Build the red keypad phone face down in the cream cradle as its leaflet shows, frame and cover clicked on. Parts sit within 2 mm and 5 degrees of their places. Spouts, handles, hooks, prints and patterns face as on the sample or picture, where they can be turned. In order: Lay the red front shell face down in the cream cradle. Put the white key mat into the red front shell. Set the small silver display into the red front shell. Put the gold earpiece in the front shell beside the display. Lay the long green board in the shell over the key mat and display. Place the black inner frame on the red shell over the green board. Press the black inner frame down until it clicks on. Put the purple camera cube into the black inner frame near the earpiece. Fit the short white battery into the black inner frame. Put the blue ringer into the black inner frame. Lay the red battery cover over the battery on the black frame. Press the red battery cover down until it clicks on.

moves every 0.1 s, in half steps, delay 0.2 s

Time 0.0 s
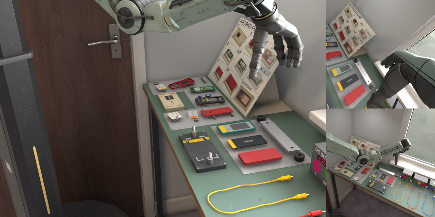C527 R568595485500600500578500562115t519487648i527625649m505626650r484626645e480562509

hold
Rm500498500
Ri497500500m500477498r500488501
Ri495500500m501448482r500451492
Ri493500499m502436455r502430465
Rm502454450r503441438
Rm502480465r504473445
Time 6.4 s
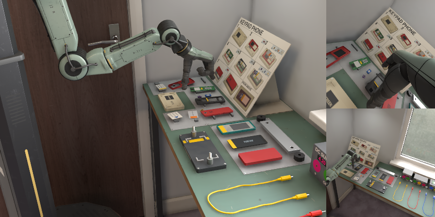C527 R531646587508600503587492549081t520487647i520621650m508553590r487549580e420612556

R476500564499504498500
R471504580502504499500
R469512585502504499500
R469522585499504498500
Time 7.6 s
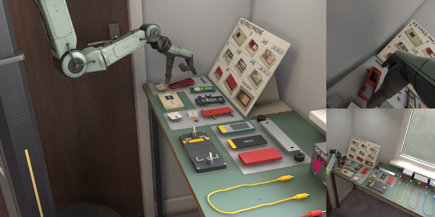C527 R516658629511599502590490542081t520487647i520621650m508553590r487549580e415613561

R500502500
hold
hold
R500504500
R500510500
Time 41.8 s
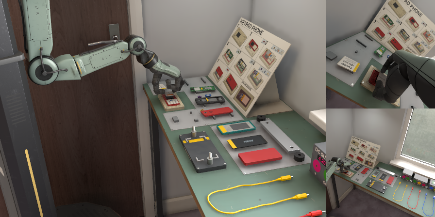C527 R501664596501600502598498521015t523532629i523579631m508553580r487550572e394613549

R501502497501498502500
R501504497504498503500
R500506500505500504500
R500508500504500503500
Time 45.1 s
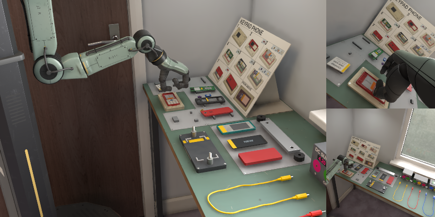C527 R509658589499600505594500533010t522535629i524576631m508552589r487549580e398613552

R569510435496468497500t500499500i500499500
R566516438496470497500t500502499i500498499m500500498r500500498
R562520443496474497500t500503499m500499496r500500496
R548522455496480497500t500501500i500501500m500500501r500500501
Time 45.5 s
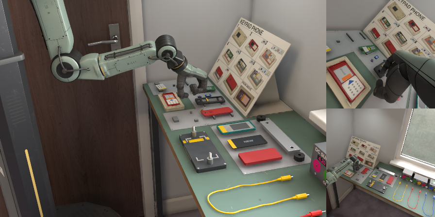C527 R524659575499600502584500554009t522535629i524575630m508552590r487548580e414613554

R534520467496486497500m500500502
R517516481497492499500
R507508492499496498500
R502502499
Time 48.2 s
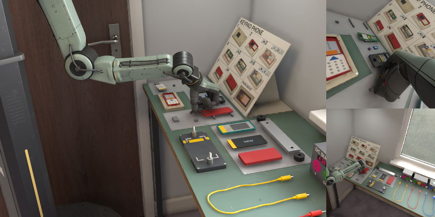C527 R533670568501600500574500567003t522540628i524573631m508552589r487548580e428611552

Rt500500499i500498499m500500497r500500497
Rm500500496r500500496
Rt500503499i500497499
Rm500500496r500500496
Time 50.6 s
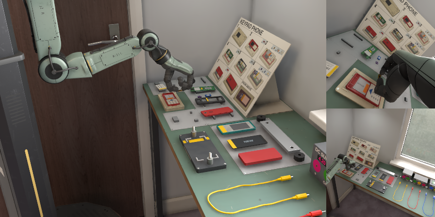C527 R511658589500600499598500518003t523540629i525571631m508553581r487550572e401613553

R466522533503526501500
R475520525501518502500
R487514514501510502500
R497508506
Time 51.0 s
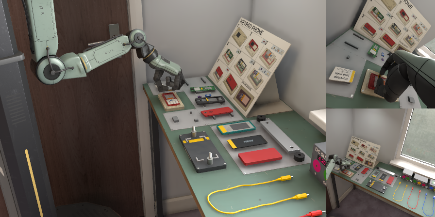C527 R502662598501600500600499495003t522540629i525571631m508553581r487550572e398613550

R499504503
R498502501500500500500t500502499
Rm500500501r500500501
R500500500
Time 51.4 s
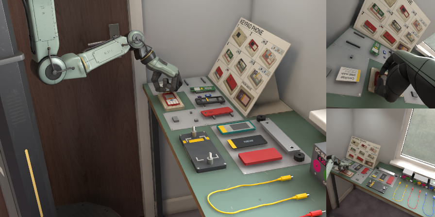C527 R500664600500600500600500490003t522540629i525571631m508553581r487550572e399613550

hold
R502502499
R502504499503500501500
R500506500504502500500
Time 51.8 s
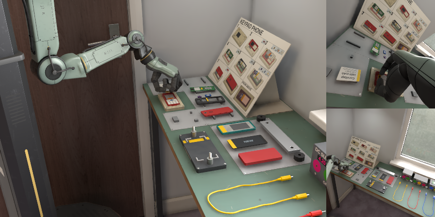C527 R500664600500600500600500490003t522540629i525571631m508553582r487550572e399613550

R500508500504502500500
R500506500
R502504499503500501500
hold
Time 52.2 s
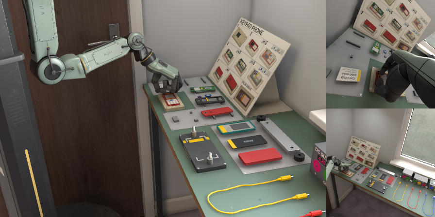C527 R500666600500600502599500489003t522540629i525571631m508553582r487550572e398613549

hold
hold
R498500501500498500500
R498500501500496500500
hold
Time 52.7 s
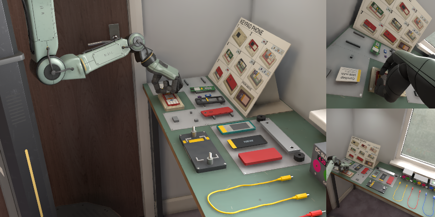C527 R500666600500600503599501489003t522540629i525571631m508553582r487550572e398613549

R499500498500498500500
hold
hold
hold
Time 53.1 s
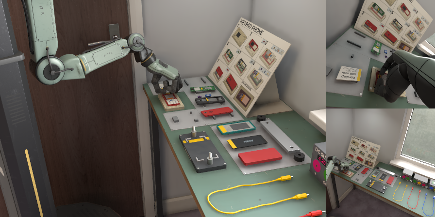C527 R500666600500600503600500491003t522540629i525571631m508553582r487550572e398613549

Rt500501499i500499499
Rt500501500i500499500
Rt500499500i500501500
hold
Rt500498500i500502500
Rt500497500i499504500m500500503r500499503
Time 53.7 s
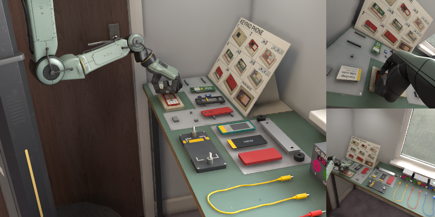C527 R500666600500600503600500492003t522540629i525571631m508553582r487550572e398613549

Rt500499500m500499505r500499505
Rm500499506r500499505
hold
Ri500501500
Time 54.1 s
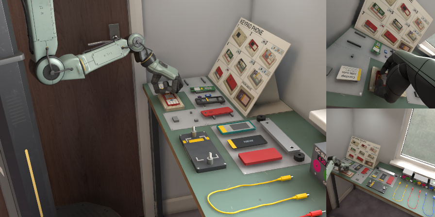C527 R500666600500600503600500492007t522537629i524574631m508552586r487549576e398613549

hold
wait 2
R500490500t500496500i499504500r500500501
R500478500t500493501i498509500m500500501
R501470502500496500500t500490501i498510499r500500501
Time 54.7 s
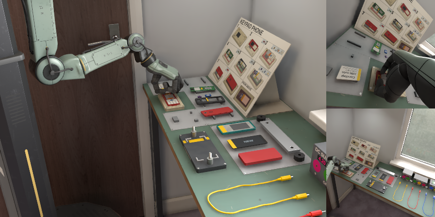C527 R500666600500600503600500492007t522537629i524575631m508552588r487548578e398613549

R505468504500492500500t500491500i499508500r500500501
R514472504500486500500
R522482506498478501500t500498499i500501500
R527490508498470501500
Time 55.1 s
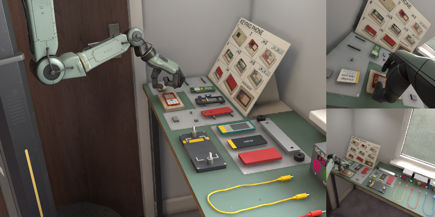C527 R501659600500600503600500496023t522527629i522586630m508552589r487548579e398613549

R529496511500466500500
R531498510500464500500
R531500510500464500500
R531500510500464500500
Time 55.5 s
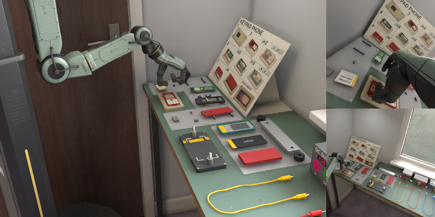C527 R507657602499600502598501520024t522526629i522587630m508552589r487548580e402613552

R531500510500464500500
R531500510501466497500
R528500510499466498500
R528500510500464500500
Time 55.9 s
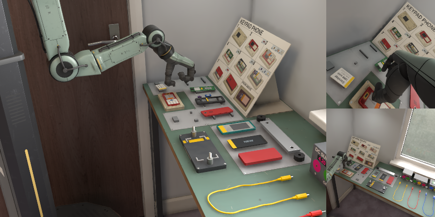C527 R513658604498600502590501543024t522526629i522587630m508552589r487548580e410613556

R531500510500464500500
R531500510500464500500
R531498510500464500500
R531498510502464499500
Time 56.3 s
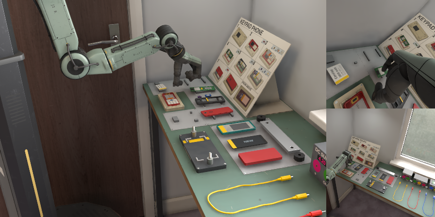C527 R520658607498600500573501568024t522526629i522587630m508552589r487548580e419612558

R531500510502464499500
R531500510499464498500
R531500510499464498500
R529500511500466500500
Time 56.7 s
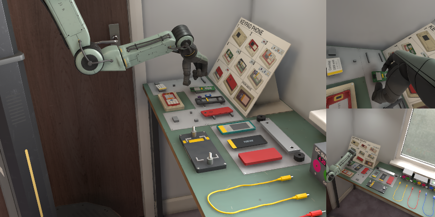C527 R527658609499600500551500586024t522526629i522587630m508552589r487548580e432610560

R531498510500466500500
R531500510500464500500
R531504510500464500500
R528510510500466500500
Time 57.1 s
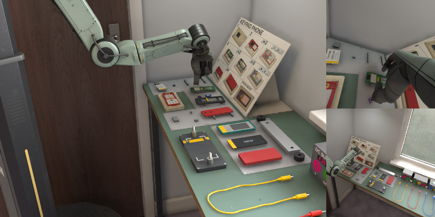C527 R534658612499600500526501597024t522526629i522587630m508552589r487548580e446605563

R525514509502470499500
R520518507502476499500
R515516506500482500500
R508512502499490498500
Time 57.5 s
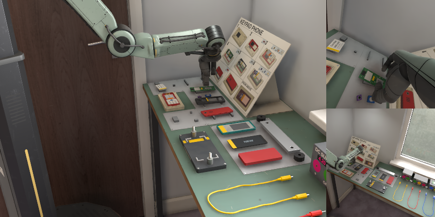C527 R540660614500600500501500600024t522526629i522587630m508552589r487548580e460597565

R503506501
R500504500500500500500
hold
hold
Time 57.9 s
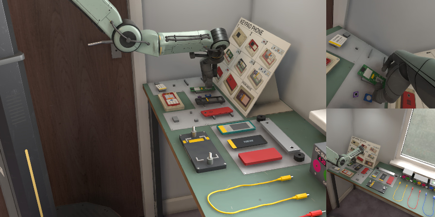C527 R542663614500600500494500600024t522526629i522587630m508552589r487548580e465593567

R500504500
R500508500
R497514499
R497518499
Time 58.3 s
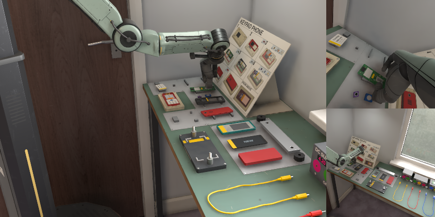C527 R542664614500600500494500600024t522526629i522587630m508552589r487548580e466593567

R497518499
R500514500
R500512500
R500506500502500499500
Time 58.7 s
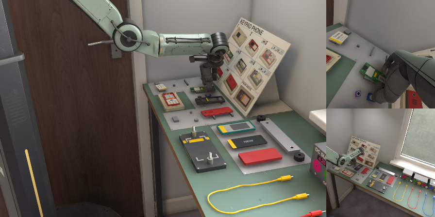C527 R541667614500600500495500600024t522526629i522587630m508552589r487548580e466592567

hold
R497502499
hold
R500500500
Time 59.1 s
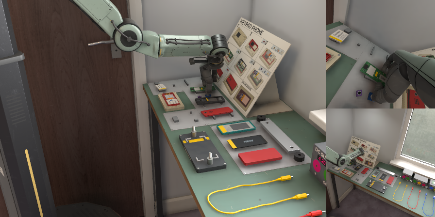C527 R541668614500600500495500600024t522526629i522587630m508552589r487548580e466592567

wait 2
Rt500503500i500497500
Rt500505500i500495500
hold
Rt500503500i500495500
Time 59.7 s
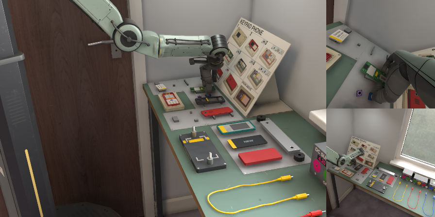C527 R541669614500600501495500600024t522526629i522586630m508552589r487548580e466592566

Rt500499499i500498499
Rt500500499i500497499m500500497r500500497
Ri500498499m500500496r500500496
Rt500503500i500498500
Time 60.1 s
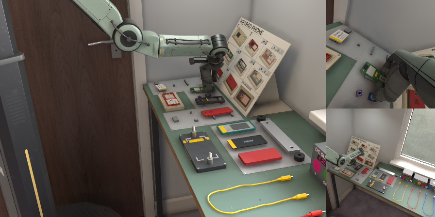C527 R541668614500600501495499600019t522529629i523583631m508552589r487548580e466592566

Rm500500496r500500496
hold
Rt501502499m500500496r500501497
R500496500
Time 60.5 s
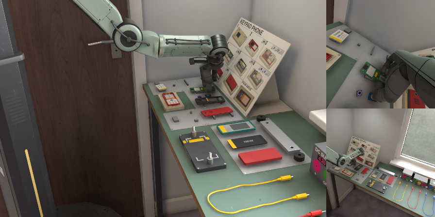C527 R541668614500600501495499600019t522529629i523582630m508552585r487548576e466592566

R500484500
R498470501t500502499i501497498m500501499r500501499
R497460499500502500500
R494462497500506500500
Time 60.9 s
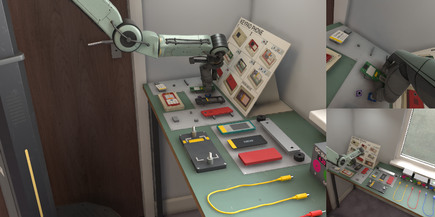C527 R541667614500600501495499600019t523529629i523583631m508552581r487549572e465593566

R487470489500514500500
R479480482500524500500
R471490477500530500500
R468496474500534500500
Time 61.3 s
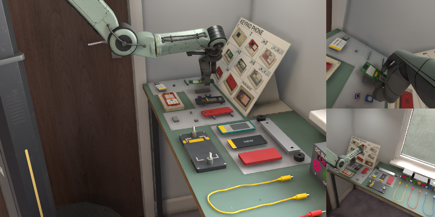C527 R540659613501600501500499600019t523529629i523583630m508553580r487550572e460597565

R468498474500536500500
R467500473500536500500
R467502473500538500500
R465502474498536501500
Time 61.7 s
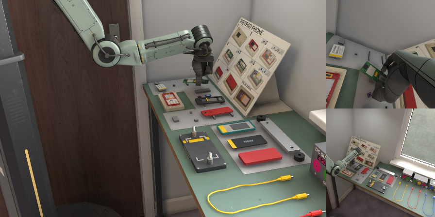C527 R533657608501600500525499597019t523529629i523583630m508553580r487550572e445605561

R465500474498536501500
R468500474500536500500
R468502474500536500500
R467502473500536500500
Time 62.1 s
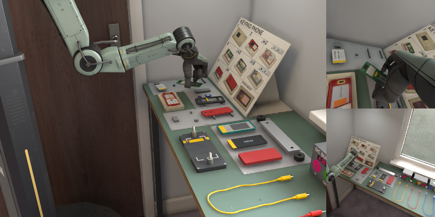C527 R525657602501600500552500586019t523529629i523583630m508553580r487550572e430610558

R465500474500536500500
R465500474500536500500
R468502474498536501500
R468502474498536501500
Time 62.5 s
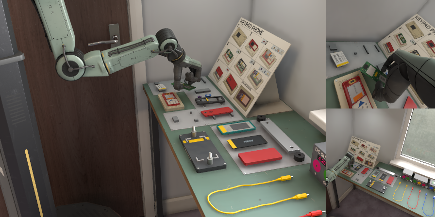C527 R518657596501600501574499568019t523529629i523583630m508553580r487550572e415613556

R468504474500536500500
R468508474500534500500
R470514475499532498500
R473518480499528498500
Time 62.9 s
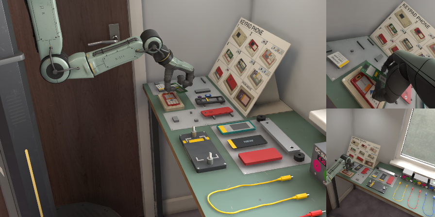C527 R511658590500600501590499545019t523529629i523583630m508553580r487550572e402613553

R480520484498522501500
R487516489498514501500
R494512497500506500500
R497508499500502500500
